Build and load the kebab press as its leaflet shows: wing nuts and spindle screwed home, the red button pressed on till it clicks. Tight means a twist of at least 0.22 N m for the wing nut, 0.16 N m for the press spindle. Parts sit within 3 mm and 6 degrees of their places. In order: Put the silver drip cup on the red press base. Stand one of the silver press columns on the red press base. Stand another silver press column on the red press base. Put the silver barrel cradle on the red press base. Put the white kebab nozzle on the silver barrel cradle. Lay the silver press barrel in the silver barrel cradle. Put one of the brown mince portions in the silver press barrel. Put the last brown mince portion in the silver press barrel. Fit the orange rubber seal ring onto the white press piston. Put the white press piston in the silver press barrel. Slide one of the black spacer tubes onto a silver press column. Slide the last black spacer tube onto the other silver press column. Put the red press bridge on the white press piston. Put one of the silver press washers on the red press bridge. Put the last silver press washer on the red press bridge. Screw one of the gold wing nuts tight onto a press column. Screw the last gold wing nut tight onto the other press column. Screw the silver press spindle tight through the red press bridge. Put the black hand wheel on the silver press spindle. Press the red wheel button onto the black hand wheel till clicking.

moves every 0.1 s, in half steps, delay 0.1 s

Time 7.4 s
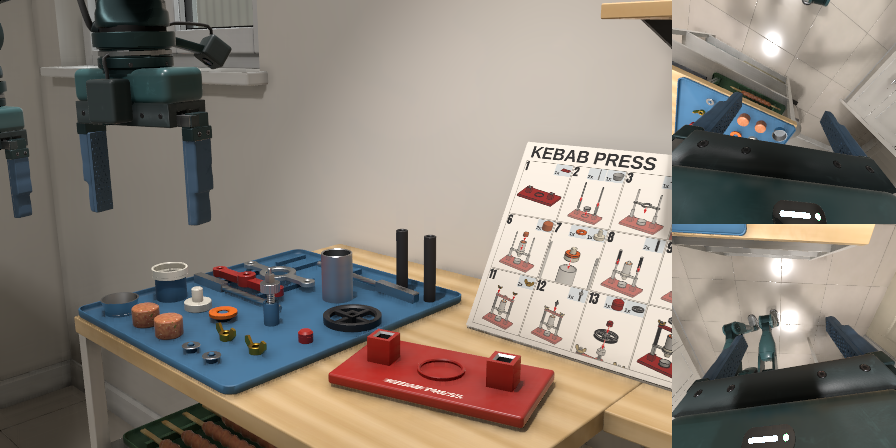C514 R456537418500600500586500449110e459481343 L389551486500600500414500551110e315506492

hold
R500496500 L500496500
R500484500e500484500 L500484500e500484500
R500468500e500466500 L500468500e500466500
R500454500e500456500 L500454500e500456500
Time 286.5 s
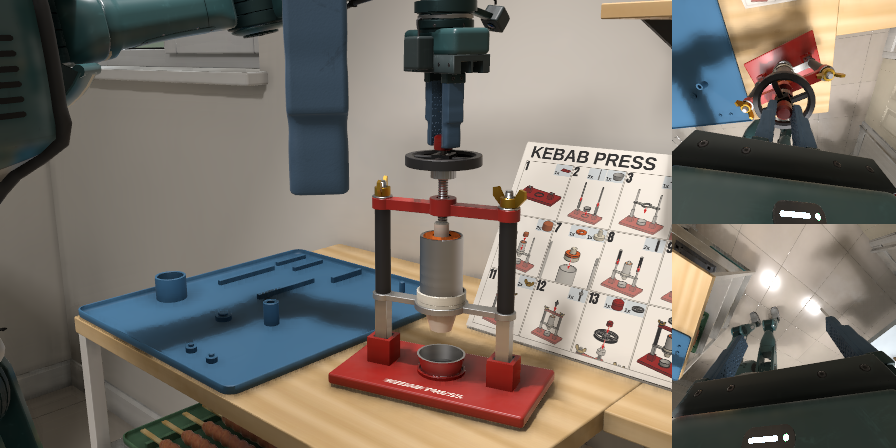C514 R497512333500600500503500400110e435456292 L530531471499600500541500409021e472486516

L500510500
L500514500
L501518501
L501518501
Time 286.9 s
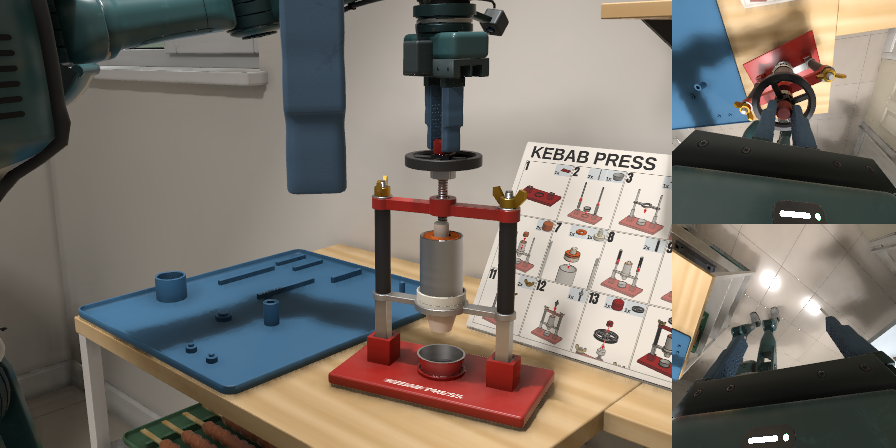C514 R496512333500600500503500400110e435456292 L530532471500600499541500409021e472486516

L500500500
hold
hold
hold
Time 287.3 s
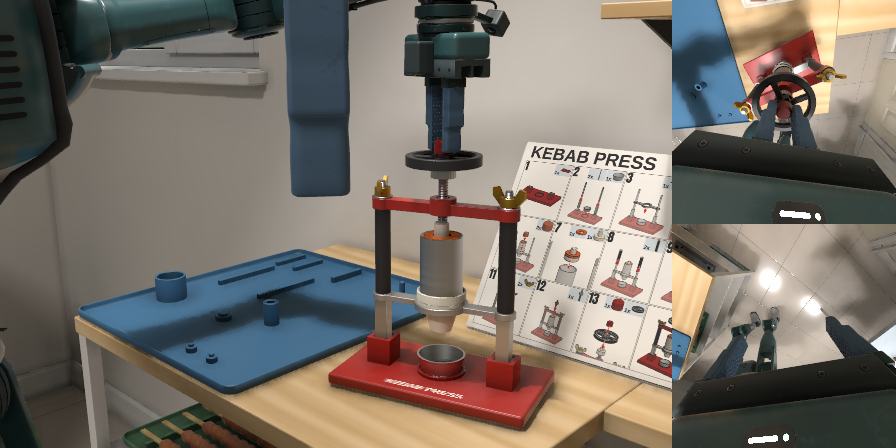C514 R497512334500600500503500400110e435456292 L530532471499600499541500409021e472486516

hold
hold
L500500500500500500514
L500500500501500501511
hold
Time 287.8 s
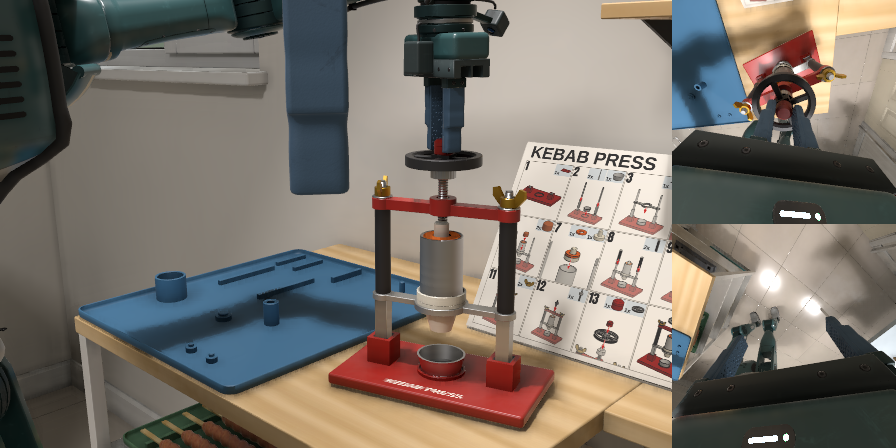C514 R497512334500600500503500400110e435456292 L530532471499600499541500409028e472486516

L500500500500500500500
hold
hold
hold
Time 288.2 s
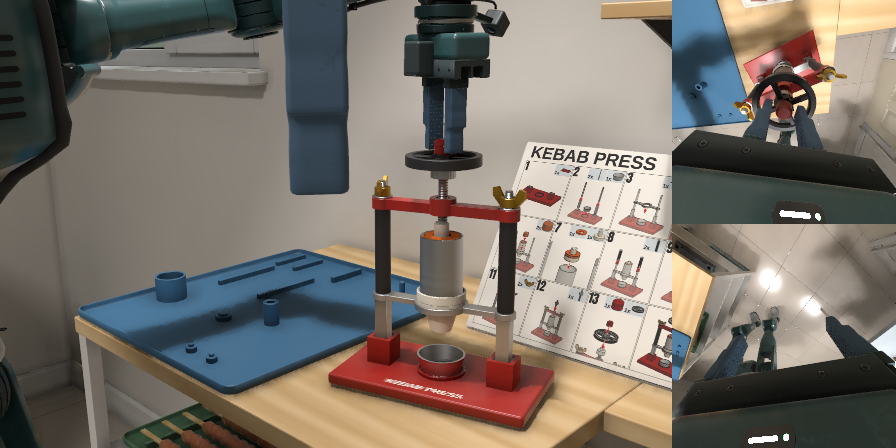C514 R497512334500600500503500400110e435456292 L530532471499600500541500409032e472486516

L500488500500500500538
L499474501
L493456504
L483448509
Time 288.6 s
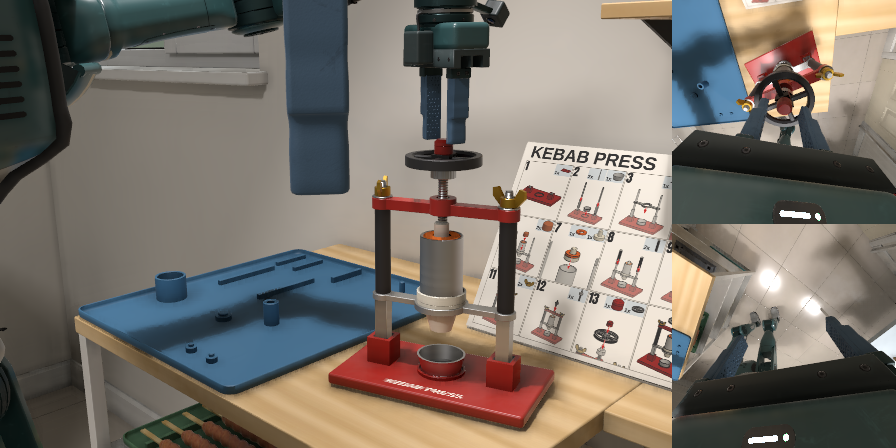C514 R497512334500600500503500400110e435456292 L530528471499600500541500409047e472485516

L464458521
L446472534500500500540
L426482546500500500540
L411488554
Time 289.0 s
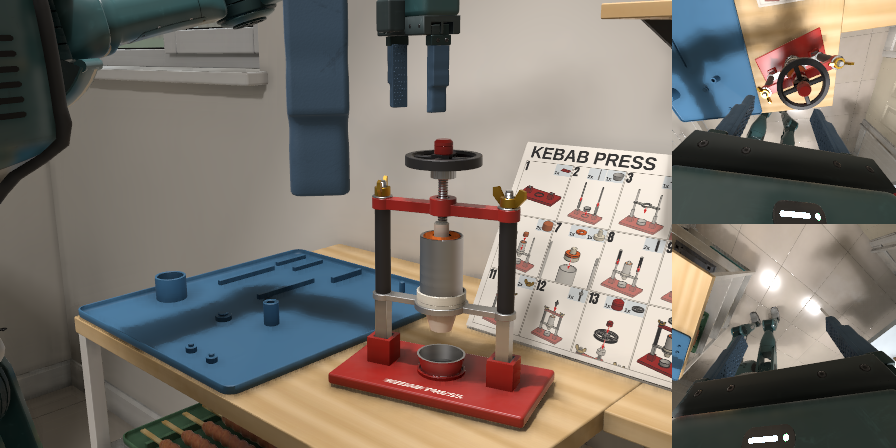C514 R497512333500600500503500400110e435456292 L521520476500600500541500409083e467482522

L407492555
L411492551500500500500
L426494543
L442494536501500501500
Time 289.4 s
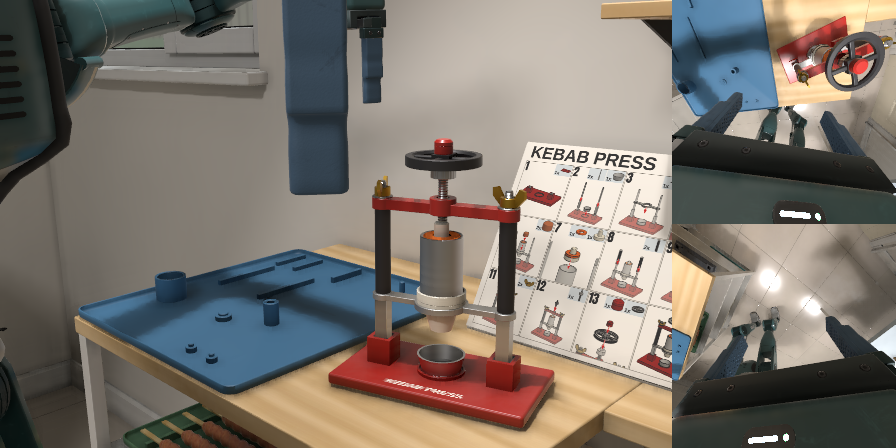C514 R497512334500600500503500400110e435456292 L501518488501600499541499409109e451484535

L461496524
L476498513
L489500506
hold
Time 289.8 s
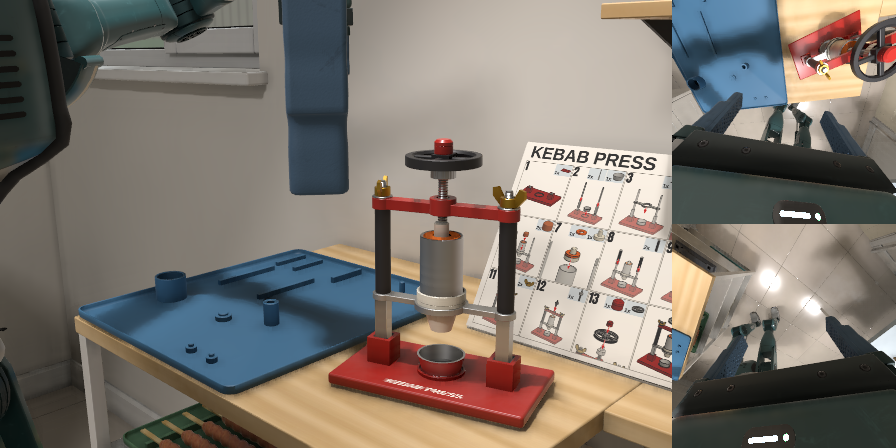C514 R497512334500600500503500400110e435456292 L494517492500600500541500409109e442486540

hold
hold
hold
hold
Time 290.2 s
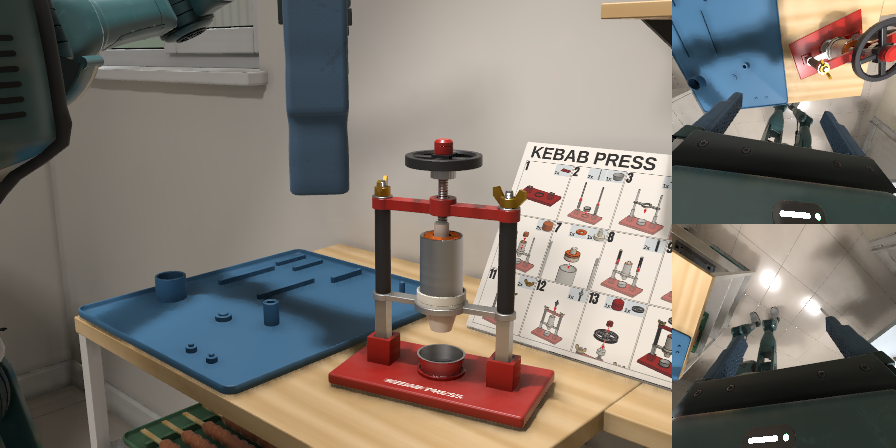C514 R497512334500600500503500400110e435456292 L494517492500600500541500409109e442486540

hold
hold
hold
hold
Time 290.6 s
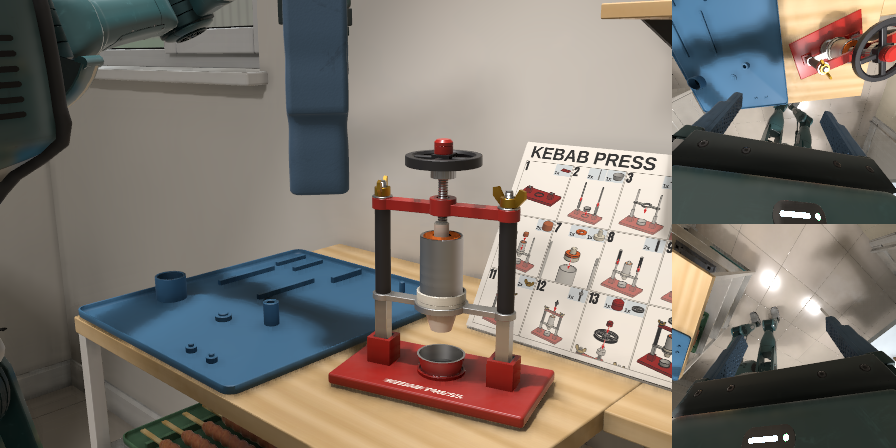C514 R497512334500600500503500400110e435456292 L494517492500600500541500409109e442486540

done
